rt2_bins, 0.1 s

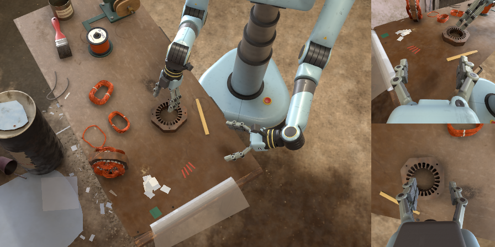R 481 -300 68, 31 -16 -94, -48 -88 -1, 72. L 597 -44 92, 10 -90 -43, -99 -11 0, 104. Camera 1181 -66 1377, -43 -9 -90, -24 97 1

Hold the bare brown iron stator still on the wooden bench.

0 125 127 127 128 128 128 78 128 128 128 128 128 128 0
